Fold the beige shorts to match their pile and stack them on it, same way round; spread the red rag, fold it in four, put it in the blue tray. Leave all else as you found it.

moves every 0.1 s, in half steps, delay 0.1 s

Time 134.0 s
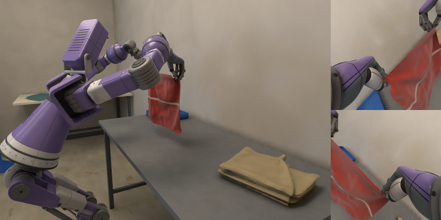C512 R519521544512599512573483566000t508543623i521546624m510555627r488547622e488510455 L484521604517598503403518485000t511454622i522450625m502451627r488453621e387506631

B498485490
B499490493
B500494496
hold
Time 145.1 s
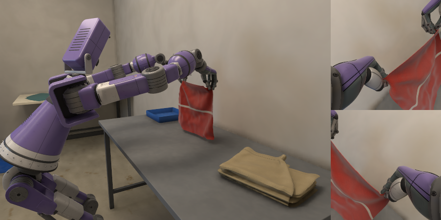C512 R564536560518597516574476563000t508543623i521545624m510555627r488547622e495517480 L531536621524597503404524486000t511454622i522451625m502449628r488453621e426517609

R482528490e506508464 L481528493e475504525
R481528488500496500500 L482528490
R481528488 L479528489
R479534489500496500500 L478532488
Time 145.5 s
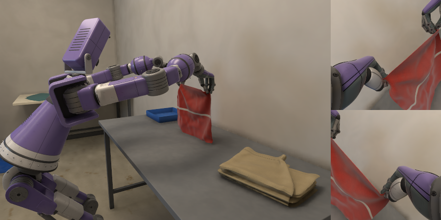C512 R560541558518597516573476564000t508543623i521545624m510555627r488547622e496519473 L528541619524597504404524486000t511454622i522451625m502449628r488453621e421518614

R477534489 L477532489
R475534487502498499500 L475532487
R473534484502498499500 L473534486499502498500
R472534485500496500500 L472534485
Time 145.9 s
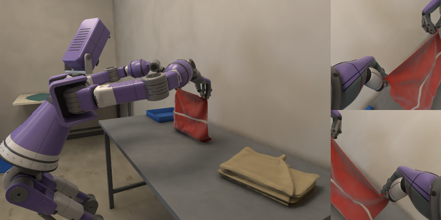C512 R555549555519597517571475565000t508543623i521545624m510555627r488547622e497523466 L523548616524597504404524486000t511454622i522451625m502449628r488453621e415521619

R472536485500496500500 L469536484
R471536483 L469534484499500498500
R468536482503498501500e496512463 L469536484
R465536482502496499500 L466538483502502499500
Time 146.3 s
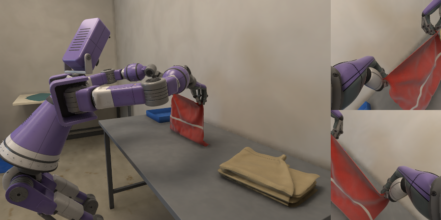C512 R550555552519597517570474567000t508543623i521545624m510555627r488547622e496527459 L517554614526597503404526487000t511454622i522451625m502449628r488453621e409524623

R467536481 L467536481
R465538482500496500500 L464538480499502498500
R465538482 L464538480e466510514
R464540480502496499500 L462538481
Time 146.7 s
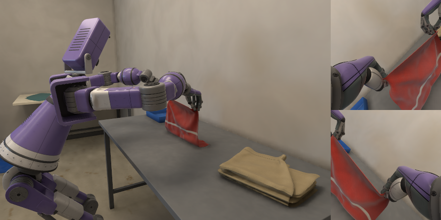C512 R542563548520596519568473568000t508543623i521545624m510555627r488547622e495530451 L509563609527596503405527488000t511454622i522451625m502449628r488453621e402528627

R464540480502496499500 L464538480500502500500
R464540480 L464542480500502500500
R464536480500496500500 L462538481501502497500
R461538479500496500500 L461540479
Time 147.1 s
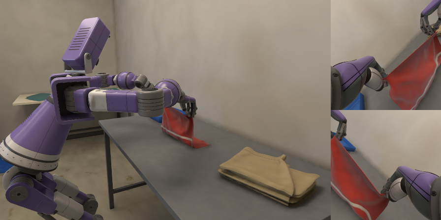C512 R534572544520596520566472569000t507543623i521545624m510556627r487547622e493534444 L502571605528596503405528489000t511454622i522451625m502449628r488453621e396531629

R461538479502496499500 L462538481
R463540478502496499500 L462538481
R464540480 L464538480499502498500
R462540481500496500500 L463540478
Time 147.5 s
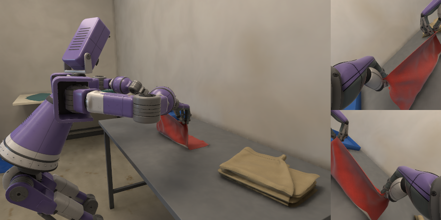C512 R528579540520596521564470571000t507543623i521545624m510556627r487547622e491538438 L495578602529596503405529489000t511454622i522451625m502449628r488453621e390535631

R465538482502496499500 L463540483
R466542479502496499500e487512475 L462542481500502500500e476516503
R464542480 L465540482e474518504
R465540482500496500500 L465538482501502497500e479516501
